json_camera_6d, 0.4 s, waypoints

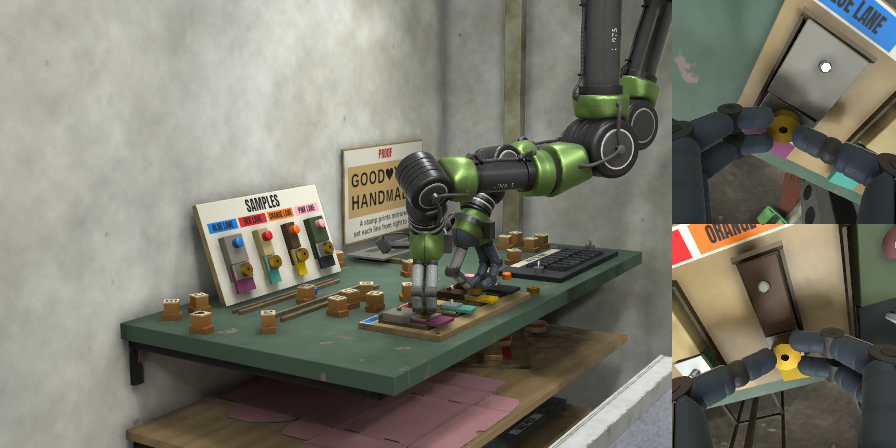R 252 122 1760, 4 98 18, 72 -15 68, 12, tips 0 -14 126, 12 13 130, -12 18 131. L 153 148 1615, 0 100 10, 18 -10 98, 13, tips 0 14 125, 12 -16 130, -12 -15 130. Base. Camera 435, -1 -99 -16
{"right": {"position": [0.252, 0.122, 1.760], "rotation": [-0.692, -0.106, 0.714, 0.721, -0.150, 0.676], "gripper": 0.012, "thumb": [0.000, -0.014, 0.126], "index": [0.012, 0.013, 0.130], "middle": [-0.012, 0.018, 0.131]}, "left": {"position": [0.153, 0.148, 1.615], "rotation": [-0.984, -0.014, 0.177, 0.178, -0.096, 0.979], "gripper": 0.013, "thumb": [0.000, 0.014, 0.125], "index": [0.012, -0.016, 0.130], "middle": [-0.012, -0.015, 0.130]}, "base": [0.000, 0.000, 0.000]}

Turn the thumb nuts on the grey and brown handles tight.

{"right": {"position": [0.254, 0.128, 1.761], "rotation": [-0.693, -0.106, 0.713, 0.720, -0.149, 0.678], "gripper": 0.014, "thumb": [0.000, -0.015, 0.126], "index": [0.012, 0.015, 0.130], "middle": [-0.012, 0.020, 0.130]}, "left": {"position": [0.152, 0.149, 1.615], "rotation": [-1.000, 0.017, -0.010, -0.012, -0.097, 0.995], "gripper": 0.014, "thumb": [0.000, 0.015, 0.125], "index": [0.012, -0.017, 0.130], "middle": [-0.012, -0.016, 0.130]}, "base": [0.000, 0.000, 0.000]}
